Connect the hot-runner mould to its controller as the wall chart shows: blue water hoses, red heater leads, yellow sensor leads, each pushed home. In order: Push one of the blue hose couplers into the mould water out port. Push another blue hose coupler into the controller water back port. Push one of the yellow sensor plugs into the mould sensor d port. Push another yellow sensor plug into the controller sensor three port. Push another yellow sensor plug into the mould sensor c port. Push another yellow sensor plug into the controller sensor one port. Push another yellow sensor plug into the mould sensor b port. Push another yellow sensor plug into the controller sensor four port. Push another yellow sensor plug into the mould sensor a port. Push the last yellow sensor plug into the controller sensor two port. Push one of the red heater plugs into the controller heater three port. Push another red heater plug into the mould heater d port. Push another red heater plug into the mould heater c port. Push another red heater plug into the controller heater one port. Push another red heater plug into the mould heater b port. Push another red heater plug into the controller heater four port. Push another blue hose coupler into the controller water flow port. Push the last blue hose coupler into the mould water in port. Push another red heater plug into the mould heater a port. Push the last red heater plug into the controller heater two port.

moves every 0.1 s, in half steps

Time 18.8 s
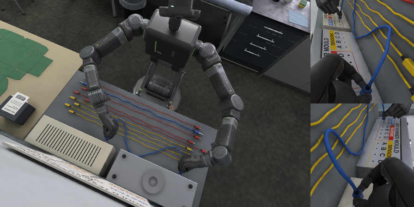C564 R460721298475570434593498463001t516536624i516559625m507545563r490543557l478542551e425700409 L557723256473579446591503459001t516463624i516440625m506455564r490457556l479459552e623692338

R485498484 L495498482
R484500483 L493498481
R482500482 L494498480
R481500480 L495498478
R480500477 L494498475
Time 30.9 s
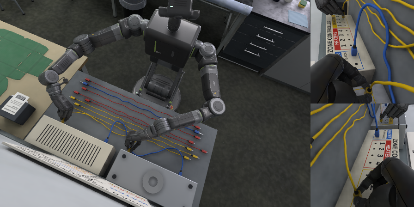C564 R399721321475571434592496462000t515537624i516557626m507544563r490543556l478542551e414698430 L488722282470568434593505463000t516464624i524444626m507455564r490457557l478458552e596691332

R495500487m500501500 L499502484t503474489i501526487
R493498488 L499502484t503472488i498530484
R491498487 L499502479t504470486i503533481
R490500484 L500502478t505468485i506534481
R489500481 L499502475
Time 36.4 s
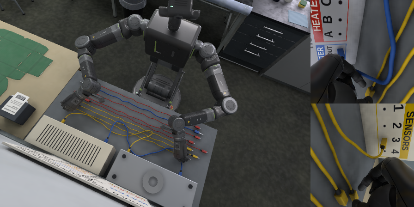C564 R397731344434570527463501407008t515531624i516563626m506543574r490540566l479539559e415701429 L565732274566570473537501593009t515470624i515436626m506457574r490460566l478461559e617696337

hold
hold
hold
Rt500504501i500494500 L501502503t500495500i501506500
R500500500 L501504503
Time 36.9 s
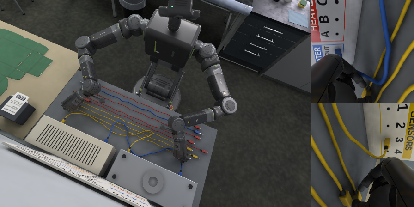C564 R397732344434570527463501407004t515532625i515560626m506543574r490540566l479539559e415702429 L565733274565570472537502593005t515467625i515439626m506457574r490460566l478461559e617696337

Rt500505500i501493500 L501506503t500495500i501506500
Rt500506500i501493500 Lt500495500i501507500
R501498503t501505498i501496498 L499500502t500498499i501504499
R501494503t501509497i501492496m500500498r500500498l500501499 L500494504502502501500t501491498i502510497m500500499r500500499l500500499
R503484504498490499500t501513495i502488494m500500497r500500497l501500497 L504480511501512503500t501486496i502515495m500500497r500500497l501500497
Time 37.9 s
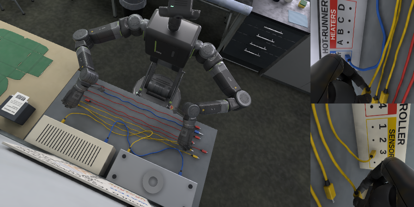C564 R401722343431573505493500400000t515535624i516557626m507544568r490540560l479540555e411697438 L567723288547576454568503574000t515465625i516443626m506456569r490460560l479460554e635691345

R536446484497446496500t502511497m500500497r500501497l500501498 L459452589506562512500t501488497i502513496m500500497l500499498e556468536
R539454479497446496500 L429452573506562512500t501487496i502514495m500500497r500499497l500499498
R541464475499446497500m500500497r500501498l500501498 L400456550505558509500t502485495i503514495m500500497l500499498
R541470471499446497500e494480508 L383460526505554509500m500500497
R539480465499446497500t502512496m500501498r499501498l500501498 L370472506503550508500i502514495m500499498r500499499l500499499
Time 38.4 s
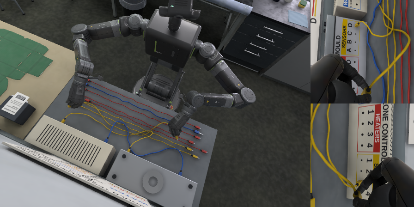C564 R410713337437574475536499407001t515535624i516557625m507544564r490541557l478541552e409693443 L546713300516580442593507535000t514464625i517443626m506456564r490459557l478459552e639687347

R536490462498446499500 L370484493503546508500
R533500460498446499500 L370492484501544507500e421506457
R528510460497446501500 L374498475498544508500m500500499r499499499e421504462
R519520460497446501500 L377506465498546508500
R511528463495446502500 L380518455498550508500
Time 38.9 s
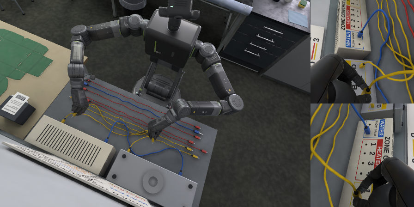C564 R417715326454574450572498430001t515535624i516557626m507545564r490542556l478542551e409692441 L515713294490581442599512500000t514465625i516443626m506455563r490458556l478458551e621689337

R501528465495448502500 L394532449497552510500
R495530469495450502500 L415542450497552512500
R494524475495456502500 L449544458496548509500
R494518480495462502500 L474534463496542509500
R496508485495476502500 L489520472497526507500
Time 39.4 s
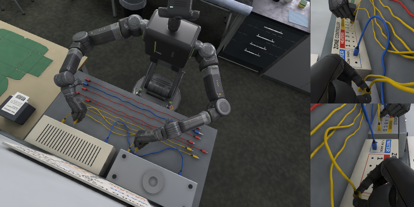C564 R416721319474571434591497460001t515535624i516557626m507545564r490542556l478542551e412697434 L498722284464578449591518463000t514465625i516443626m506455562r489458556l478458551e606694334

R495500487 L493508479
R497496492 L496498489499504502500t503487496i502512496r500499500
L500498496t503491497i502509497m500500501
Lt502492498i501508498m500500502r500500501l501501501
Lm500500503r500501502l501501502
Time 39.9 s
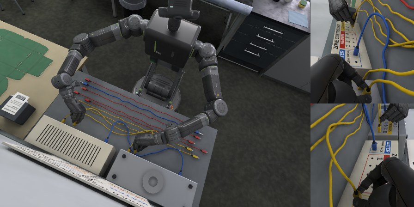C564 R416721318475570433593496462001t515535624i516557626m507545564r490542556l478542551e413698431 L497722282461577450590519460001t514465625i516443627m506455564r490457557l478459552e603697334

Lr500501502
Lm500501502r500501502
R503498499 L502498501497498501500
R504500497t502513496i502487495m500500499r500501500 L503498499497496501500t502490497
R504500495 L504498497497496501500
R503500495 L500498496
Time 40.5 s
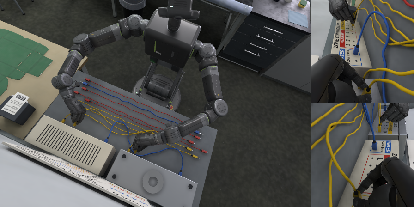C564 R416721317475570433592497462001t515535624i516557625m507545563r490542556l478542551e413698431 L497722282462577448590518461001t514465625i516443627m506456566r490459559l479459553e603697334

R499498493 L499496493
R497498492 L496496489
R499496493500502500500 L498496490
hold
Li502510496
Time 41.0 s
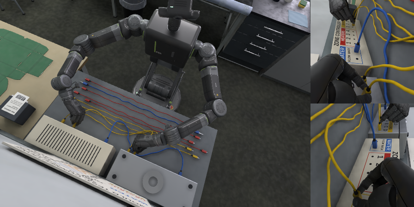C564 R415721315475570433592496461001t515535624i516557625m507545563r490543556l478542551e414698429 L497722280462577448590518461000t515465625i516442627m506456566r490459559l479459553e601697333

Lt502489497i502511496m500499499r500499499
Lt502488497i502512496m500499498r500499498l500500499
Lt502489497i502510497
Lt502488496i502512496m500500498
R500498500t503522492i504479491m500500501r500500501l500500501 L501498498t503480493i503519493m500500499
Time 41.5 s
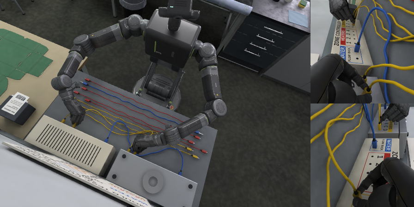C564 R415721315475570433592497461001t515535624i516557625m507545563r490543556l478542551e414698429 L497722280462576448590518461001t515465625i517443626m506455565r490458557l478459552e601697333

R499498497t504532485i506470484 L499498497t503479492i503521491
R496498494t505533484i507469483 L498498495t502480493i502520492r500499499l500499499
R495498493i507468483m500500499r500501499l501500500 L498500490t503477491i503523490m500500499
R493498492 L498500486t503473489i504526488
R492500489 L497500488t504470487i504529486
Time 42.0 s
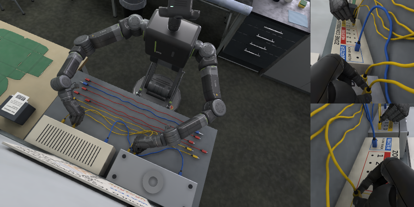C564 R414721314475570433592497462000t516537624i516557625m507545563r490543556l478542551e414698427 L496722279462577448590519461000t515464625i516444626m506455563r490457556l478458551e600697333

R492498489 L499500484t504468485i506531484r500500499
R493500488 L501500485t505465482i507534481
R491500487 L500502482497498501500t504465483
R487500485 L499502479
R488500483 L498502477
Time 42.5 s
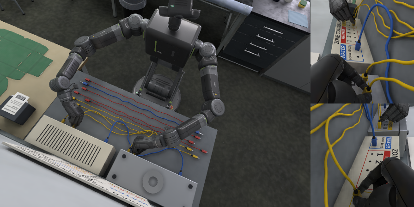C564 R414721313475570433592496462000t516537624i516557625m507545563r490543556l478542551e415698425 L496722278462576448590519461000t516463625i516443626m507455563r490457556l478458551e598697333

R488500483t504531485 L499502479
L500500482
R488502488
hold
hold
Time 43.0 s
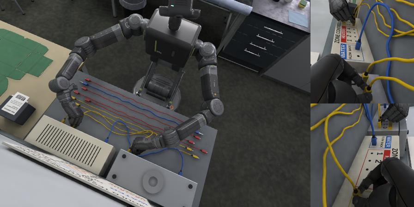C564 R414721312476570433593496462000t517537624i516557625m507545563r490543556l478542551e416698424 L495722277461576448590519461000t517464625i516443626m507455563r490457556l478458551e597697333

R496500500 L504500495
R502500510 L508500506
R504500511 L507500508t502466483
hold
R501498507
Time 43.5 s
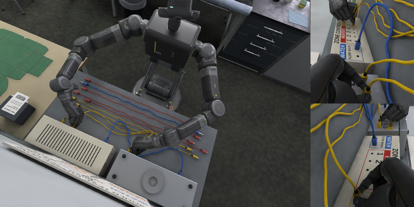C564 R414721313475570433592496462000t515537624i516557626m507545563r490543556l478542551e415699426 L496723277462576447590519461000t515463625i516443626m507455563r490457556l478458551e600697333

hold
hold
R502494505t502517494i503482493 L505494503t502482493i504519492
R502490505t501500500i500499500 L505488503500498500500t501500500i500501500e501488498
R503480508499510502500t500499500i500501500 L505478507498488499500t500501500i498499500
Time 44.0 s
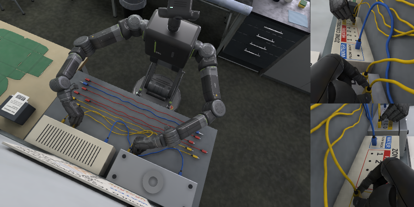C564 R414721313475570433592496461001t515535624i516559626m507545563r490543556l478542551e415698427 L496722277462576447591519462001t515464625i518441627m506455563r490457556l478458551e600697333

R506470512498520504500t500499500i500501500e488480521 L506468514495476497500t500502500
R511460519496534503500t500498499i500501499e482472533 L519458520491462496500t500502500i499500499e528474498
R515456525496540503500t500496500i500502500m500500501r500499501l500500501 L533456525489452495500t500504500i499496499m500500502r500501502l500501501e530484501
R515458534497546501500t500496500i499504499m500499505r500498503l500498503 L558458523489444495500t500505500i499494499m500501505r500502504l501502503
R512460544499550502500m500499504r500497504l500499503 L586462519489440495500i499496500m500501503r500501503l501502506
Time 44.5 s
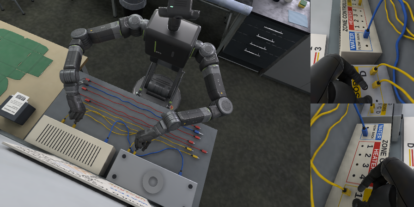C564 R415712319455568443577498436006t515532624i515562625m507544566r490542558l478541553e411692435 L504713281486573433599513494007t515469625i515437626m507456566r490459559l478460553e607691333

R510470554499554502500i500502500m500499507r500499506l501498505 L615472511492440494500m500501506r500501506l500500504
R506478556499556502500m499500504r500499504l500500503 L632484504495444493500m500500505l500500502
R501490558499556502500m499501504r500500504l500500503 L639496496495448491500m500500505r500501505l500500502
R494498559501556503500m500500502l500500502 L640506495497452492500r500500502
R490506557502554501500m500500502r500500502 L636514490499456493500m500500502r500500502e570496529
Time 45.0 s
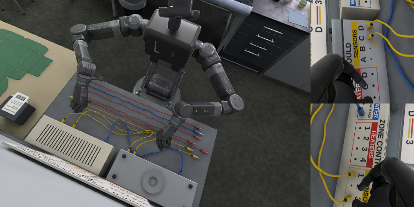C564 R415710333433567467543499410008t515531624i516564626m506544572r490540565l478540558e409691441 L536711281519569430593509535009t515470625i515436626m507457573r490460565l478460558e623691338

R485512555502554501500m500500502 L633518487501456494500l501500501e565494531
R485522550501554498500m500500502r500500501l501499501 L630522483502454492500t500499500e555496529
R485528544503556499500 L629524482503452495500e549498528
R488534534504556497500 L622530481503446495500l500501501
R490534526504554497500 L612534481504444495500m499500501
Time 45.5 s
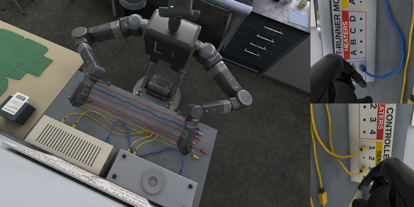C564 R411715344427568499500499400007t515531624i516564626m506544574r490540566l479539559e410694438 L567717278547569444574505568008t515469624i515436626m507457574r490460566l479461559e636690345

R492534516502552496500 L584536483504442495500
R493534510502550496500 L557534483505442498500
R496528503502544496500 L525532490504448500500
R497526501502538496500 L510528494504456502500
R500524500499524497500 L500526500502472501500
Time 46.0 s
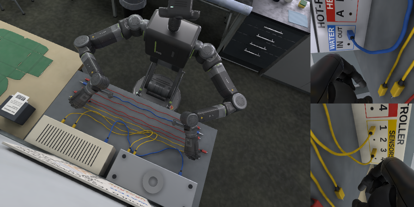C564 R410723346434570526465501406007t515531624i516564626m506544574r490540566l479539559e415699427 L578725276565570470540502592008t515469625i515436626m506457574r490460566l479461560e630694342

R499526502 L499526502
R499518502 L498520504
L499508502
R502500501500500500500 L499498502500500500500
hold
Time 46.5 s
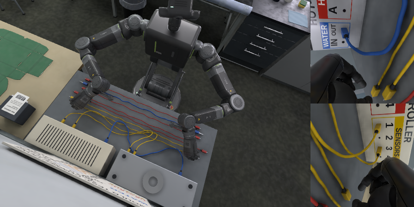C564 R410726346435571527463501407007t515531624i516564626m506544574r490540566l479539559e416701426 L578728276566570473537501593008t515469625i515436626m506457574r490460566l479461560e628696342

hold
R501508503e500496500 L503508499
R502520505502500501500 L504518497
R502530505 L504526497
R501530503 L501524498
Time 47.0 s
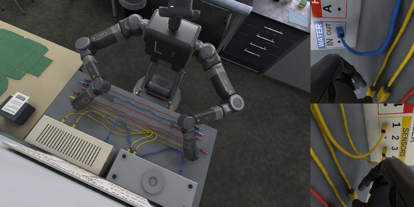C564 R410730346434570528462501407007t515531624i516564626m506544574r490540566l479539559e416701426 L578732275566570473537501593008t515469625i515436626m506457574r490460566l479461559e628697342

L500516500
R499506502
hold
R501498503
hold
Rt500503501i500494500 Lt500495500i501507500
R500500500
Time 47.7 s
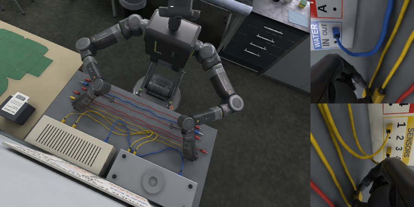C564 R410732346434570528462501407006t515532624i516562626m506544574r490540566l479539559e416702427 L578733275566570473537501593006t515468625i515438626m506457574r490460566l479461560e628698342

R502502501t500504500i501494500 L502498501t500495500i501508499
Rt500506500i501494500 Lt500499500i500504499
R501502503t500503499i500497499 Lt501494498i501507498m500500499r500500499l500500499
R501500503500500500500t500506498i501493497m500500499r500500499l500500499 L501496503t501489496i502511496m501500497r500500497l501500498
R501492503498494499500t501510496i502488495m500500497r500500497l500500497 L499488502501508503500t501487495i502513495l501499497
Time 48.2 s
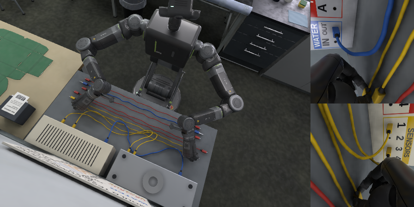C564 R410732346434570527462501407002t515534625i516558626m506544574r490540566l479539559e416702426 L578733275566570473537501593001t515466625i516443626m506457574r490460566l478461559e628698342

R505480504497484496500t501512496i502487495l501500497 L496474505502518505500t501488496m500500497r500500497
R507462503495470496500t502510497i502490497m500500497r500500497 L487456509502532510500m500500497r500500497l501500497
R508446502494458495500t501506498i501494498m500500497r500500497l501501497 L474442516502546514500m500500497r500500497l500500498e546466520
R504440500493448492500t501505499i501495499m500500497 L451436523504556515500m500500497r500500497l500500498
R499438497493442492500t501506499i501493498m500500497r500501497l500501498 L424434528504562515500m500500497r500500497l500500498
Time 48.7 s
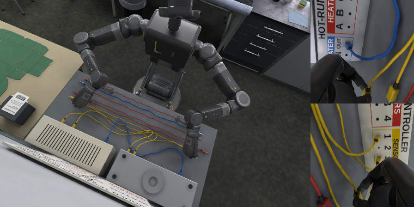C564 R412724345432573508487499401001t515535624i516557626m506544569r490540561l479540555e412698436 L573724277551575458561503579000t515465624i516444626m507456568r490460560l479460554e636692346

R492442494493440492500t501508498i501492497m500500497 L398442533505562513500
R483448489493438492500t501509497i501491497m500500497r500501498l500501498 L381452534501560512500i502511496m500500497r500499498l500499498
R471458486493438492500t501510497i501490497m500500497r499501498 L375466533500556509500
R462468482492438494500t501511496i502489496l500501498 L372476531498552508500e453500473
R457480479491440496500m500501498r500501498 L370486526498552508500m500499498r499499499l500499499e443502470
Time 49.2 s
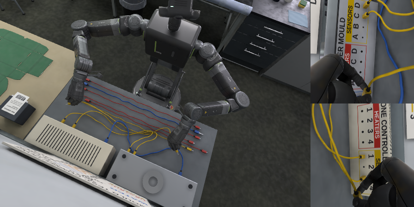C564 R408714342441576473535494406001t515535624i516557626m507544564r490541558l479541552e408691451 L545715283520579442590509543000t515465624i516443626m507456565r491459557l479459552e631691342

R453494477490440497500l500501499 L369496519497552507500e439506470
R454508476490442497500r500501499 L374508512495554506500
R456518472490442497500 L382516505492556507500t502488496r500499499
R461526470489444499500 L398526500489560508500
R467530471488444501500 L426534488489560508500
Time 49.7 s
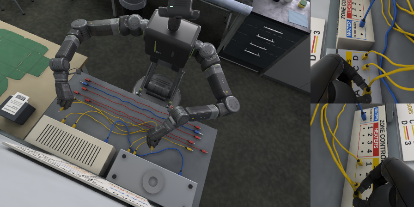C564 R397716335462574445573487433001t515535624i516557625m507545563r490543556l478542551e408692451 L515717285489577437599514500001t515465624i516443626m507455563r490458556l478459551e617693336

R475530473488446501500t501510498i501491497m500500499 L451536481487556509500
R483524476488452501500t501511497i501490496 L476530475487550509500
R490518480490462502500t501510497i501491497 L490522475489538510500
R493508483495478502500t501506498i501494498 L498508477493522505500
R496498485t501505499i501495499m500499502r500500501l500499501 L496500485
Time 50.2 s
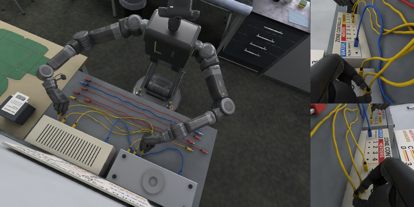C564 R393722329483569430590483461001t515535624i516557625m507545563r490543556l478542551e412699437 L506722280463570439592518466001t515465624i516443626m507455563r490458556l478459551e614697336

Rm500499503r500500502l500499502 L497496492499502502500
Rm500499503
Rr500499502
hold
R502498501
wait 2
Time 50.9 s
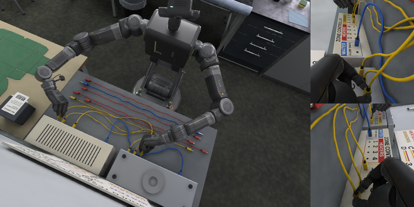C564 R393722327484569430591483462001t515534625i516558626m507544566r490541559l478541553e412699434 L505722279461569439591519464001t515465624i516443626m507455563r490458556l478459551e613698336

R502496501 L504500502
hold
L504498502
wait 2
R502494501501498498500 L500496500
R503492499503496499500t501506498m500500501l501499501 L498494499t503487496i502513495r500499500
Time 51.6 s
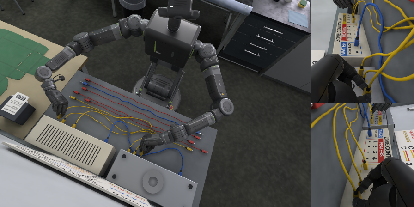C564 R393722327484570430591483463001t515534625i516558626m507544566r490541559l478541553e412698434 L505723279461569439591519464001t515465624i516443626m507455563r490458556l478459551e613698336

R501492498503494499500
R501494498503496499500i501493497
R501496498503498499500 L499498497
R500496496 L496498494498500499500
R497496492 L495498491
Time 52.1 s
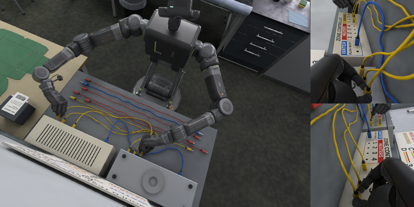C564 R393721326487571431592483465001t516534624i516557625m507544567r490541559l479540554e413697431 L505722278462569439591519464001t516465624i516443625m507455563r490457556l478459551e611698336

R496496489 L497498492
hold
hold
Ri501495499m500500499r500501499l500501499
L503498499
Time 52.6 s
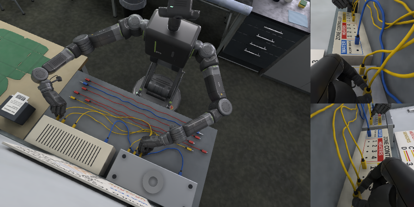C564 R392721325487571431592483465001t516534624i516557625m507544567r490542559l479540554e414697428 L504722277462569438591518464001t516465624i516443625m507455563r490457556l478459551e610698335

hold
L503498504499498502500
L506498510
L508498515497498501500
Ri501493497 L507498512497498501500e513494502
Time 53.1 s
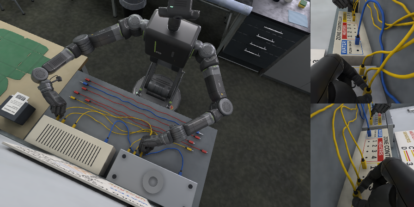C564 R392721325487571431592483465001t516534624i517557626m507544566r490542559l479541553e414697428 L504722277462568438592519464001t516465624i516443625m507455563r490457556l478459551e612698336

Ri500494498 L503498508497498501500
L502498501
L500498500
hold
hold
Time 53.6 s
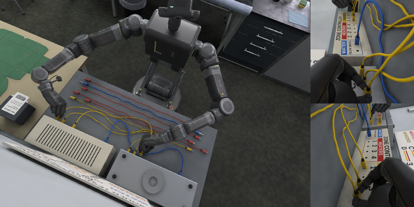C564 R392721325487571431592483465001t516534624i516557625m507544566r490542559l479541553e414697428 L505722278462567436592518465001t516465624i516443625m507455563r490457556l478459551e613697336

hold
L500496500
L499496497500502500500t501487496
L498496495
L499498493
L498498495
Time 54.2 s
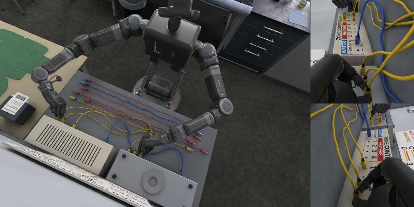C564 R392721325487571431592483465001t516534624i516557625m507544566r490542559l479541553e414697428 L504722277462567437592518464001t515465624i516444625m507455563r490457556l478459551e611697335

L498498495
Rt499506499
hold
L501496498
hold
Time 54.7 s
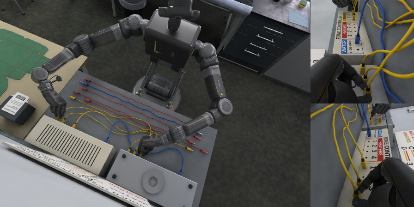C564 R392721325487571431592483465001t516535625i516558626m507544566r490542559l479541553e414697428 L504722276462568437592518464001t515465624i516444625m507455563r490457556l478459551e611697335

hold
R500498496t500510497i502489497 L502500496t502478492i504520492
R498498495t501515495i503484494m500500499r500500499 L502500492t504468485i506530485
R495498491t501517494i503483493m500501498r500500498l500500499 L501500489t504467484i507531483
R496498489t501520492i503480491 L500500487i507532483
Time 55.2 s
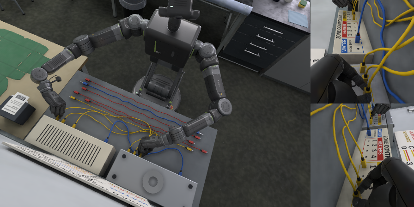C564 R391721324487571431592483465000t516535625i517556625m507545565r490542557l478541552e414696427 L503722275462568437591518464000t515464624i516444626m507455563r490457556l478459551e610697335

R495500487t502523490i504477489m500501498r499501498l500501499 L500502487
R495500487t502526489i503474487l500501499 L501502485
R494500486t502528487i503471484 L499500484
R490500484t503531485i506468482 L498502481
R489500481 L497502479
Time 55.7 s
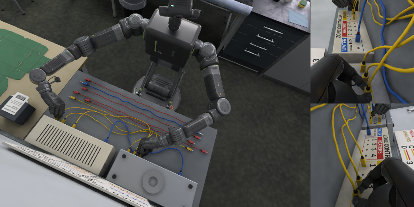C564 R391721323488572431592483466000t517537624i517557625m507545563r489543556l478542551e416695423 L503722275461568437591518464000t516464624i516443626m507455563r490457556l478459551e608698335

R488502479i506469483 L498504477500498500500
R489502477 L498502477
R488502479 L497502479
hold
hold
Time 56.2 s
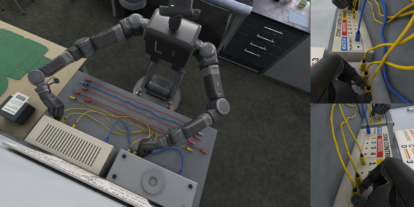C564 R390721322488572431592483466000t520537624i516557625m507545563r489543556l478542551e417694419 L503722273461568438591518464000t517464624i516443626m507455563r490457556l478459551e606698335

hold
R499500497 L501500494
R505498507e484506537 L504498506
R506498510 L503498508
L504498506
hold
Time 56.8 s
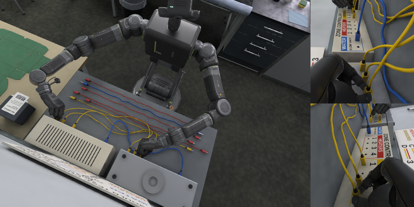C564 R390721322487571431592483465000t518537624i516557625m507545563r489543556l478542551e415695424 L503722274462568437592518464000t516464624i516443626m507455563r490457556l478459551e608698335

Rt501524489i505475488m500500499
Rt500516494i503483493r500501499l500500499
Rt500517494i503482493
Rt501521492i504479491
Rt502524490i505475489l501500500 L502496505
Rt502527487i505472486
